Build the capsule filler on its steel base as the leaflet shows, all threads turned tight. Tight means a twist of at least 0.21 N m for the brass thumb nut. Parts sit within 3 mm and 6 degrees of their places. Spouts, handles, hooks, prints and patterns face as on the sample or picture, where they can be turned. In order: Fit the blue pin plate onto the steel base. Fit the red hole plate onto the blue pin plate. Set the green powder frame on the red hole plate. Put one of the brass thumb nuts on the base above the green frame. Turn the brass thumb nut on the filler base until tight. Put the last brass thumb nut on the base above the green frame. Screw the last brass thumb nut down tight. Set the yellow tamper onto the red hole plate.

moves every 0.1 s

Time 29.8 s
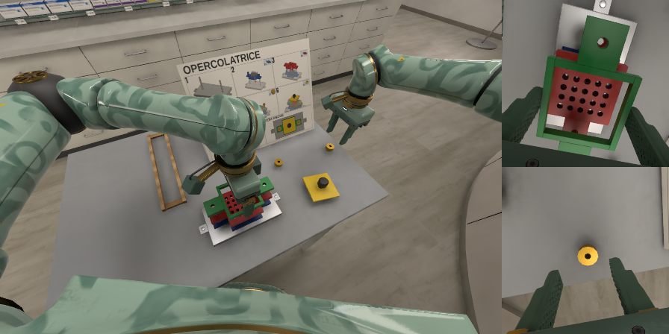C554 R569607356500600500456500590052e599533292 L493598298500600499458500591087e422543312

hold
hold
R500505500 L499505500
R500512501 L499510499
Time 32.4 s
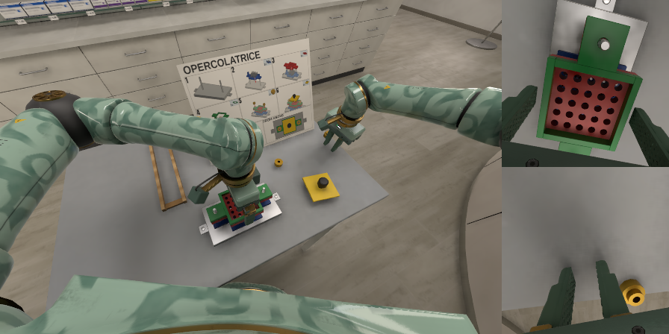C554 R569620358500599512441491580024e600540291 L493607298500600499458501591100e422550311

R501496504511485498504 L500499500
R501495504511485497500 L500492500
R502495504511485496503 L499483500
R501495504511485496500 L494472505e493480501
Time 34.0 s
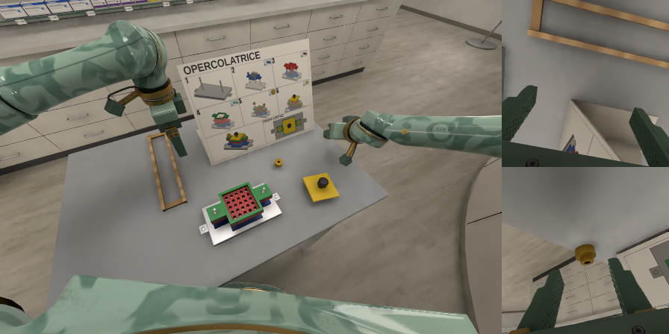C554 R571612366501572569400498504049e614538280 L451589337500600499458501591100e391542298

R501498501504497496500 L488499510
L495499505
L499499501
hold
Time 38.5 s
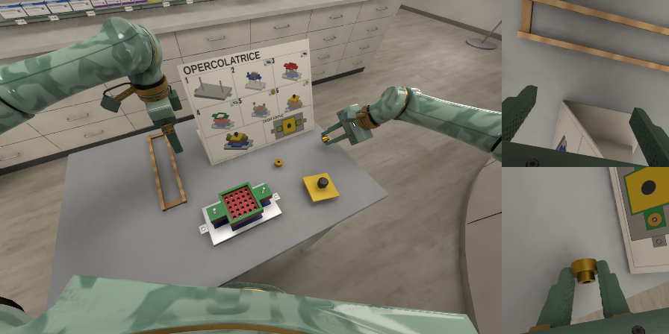C554 R564615361450583525464454581025e612547281 L449589339500600500458500591100e390542297

R497498493487509510500
R497499493487508509500
R497499494487508509500
R497499494486508509500
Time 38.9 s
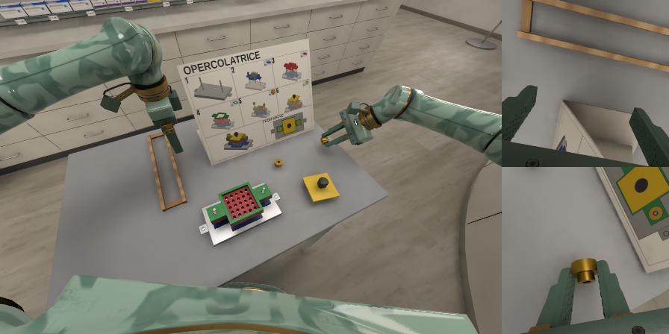C554 R563614359441580516481468593025e611549282 L449589339500600500458500591100e390542297

R497499493486508508500
R497500493486508508500
R497501494486507508500
R497501494486507507500
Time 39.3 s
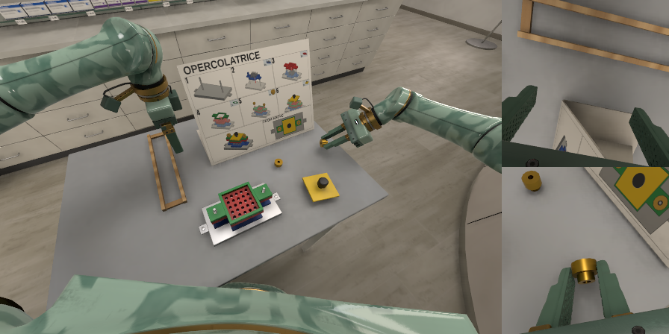C554 R562615356433574506495488599025e608551284 L449589339500600500458500591100e390542297

R497503495487506506500
R498509496491504505500
R499513497495502503500
R500512499498501501500
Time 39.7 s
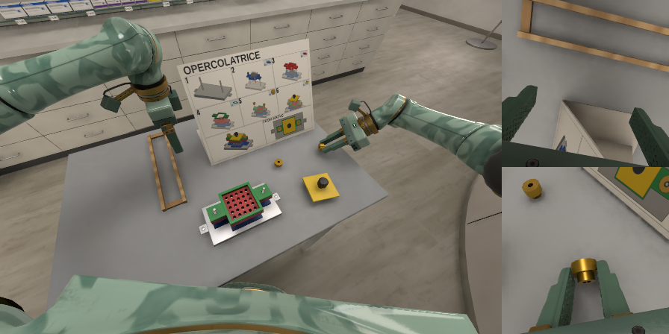C554 R561618355429570501501500600025e604554286 L449589339500600500458500591100e390542297

R500509499
R500504500
hold
hold
hold
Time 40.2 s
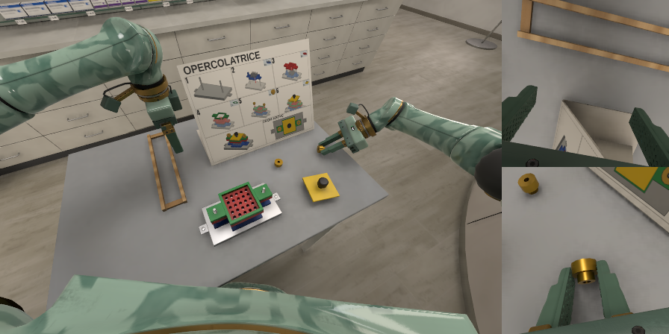C554 R561621355429570501501500600025e603556286 L449589339500600500458500591100e390542297

R500499499500500500525
hold
hold
hold
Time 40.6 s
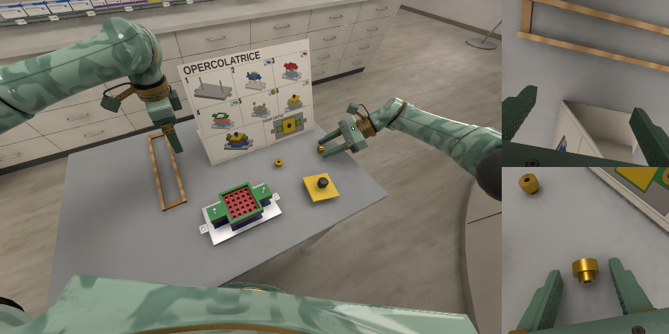C554 R561621355429570501501500600050e603556286 L449589339500600500458500591100e390542297

R501499500500500498500
R502497500500501495500
R502495499500501492500
R503494499500501487500
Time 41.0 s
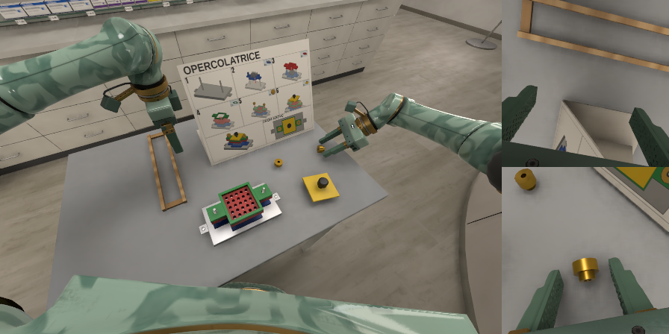C554 R562620355436577501502500600050e605553286 L449589339500600500458500591100e390542297

R503493500499500484500
R501493499499500482500
R499493499500500482500e497475507
R498494500500500482500
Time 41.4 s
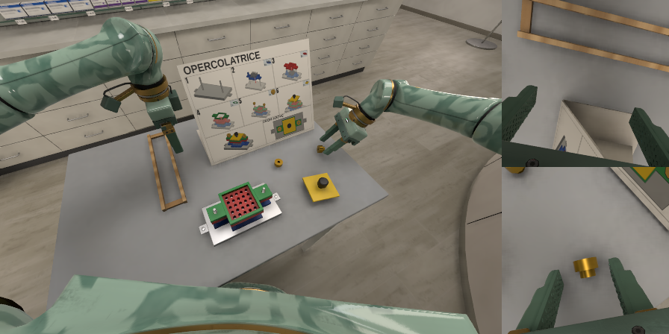C554 R562617355459591501502500600050e605544288 L449589339500600500458500591100e390542297

R497495500499500481500
R497495499499500481500
R497495499499500482500
R497496499500500482500
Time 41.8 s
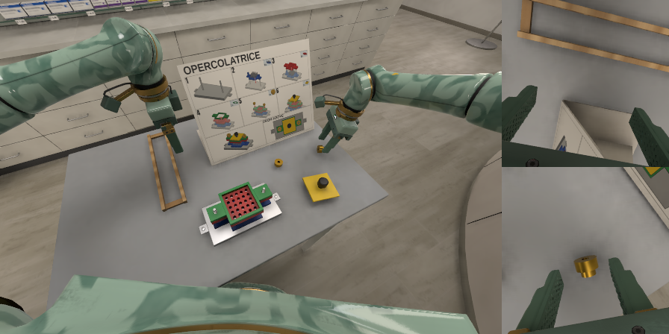C554 R561615355486599500502500600050e599535292 L449589339500600500458500591100e390542297

R497497499500500482500
R497498500500500482500
R496498500499500482500
R497499500499500481500
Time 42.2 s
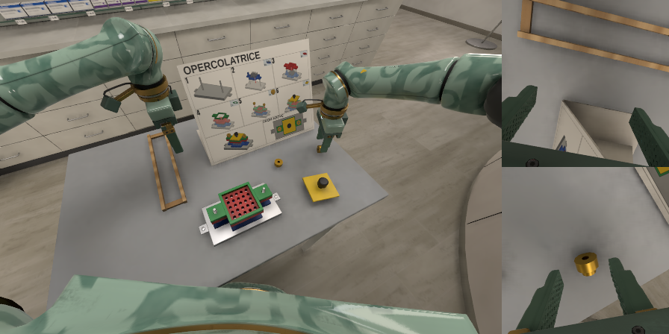C554 R560615355513599499502500600050e588530297 L449589339500600500458500591100e390542297

R497499500500500481500
R496500499500500482500
R496500499499500482500e466504508
R496500499499500481500e467510506
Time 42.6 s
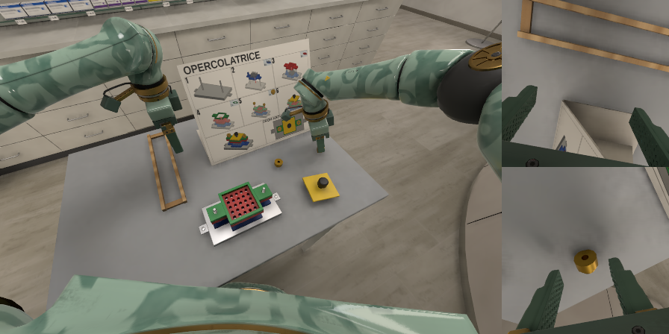C554 R558615355540591499503500600050e573529302 L449589339500600500458500591100e390541297

R496500500500500481500e467514505
R495500500500500482500e467516503
R495500499500500484500e469517502
R496500499500500485500e473517499
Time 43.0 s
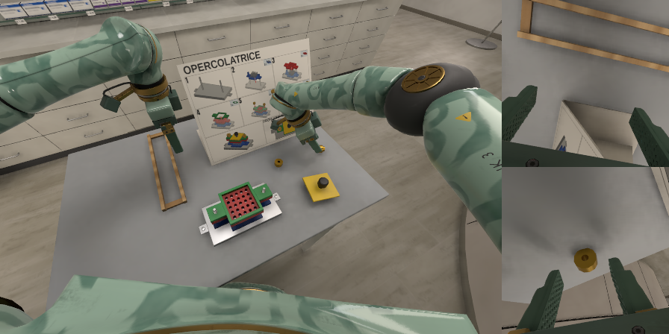C554 R556615355563578498503500600050e560536303 L449589339500600500458500591100e390541297

R497500499500500488500e478515498
R498500499499500492500
R499499499500500496500
hold
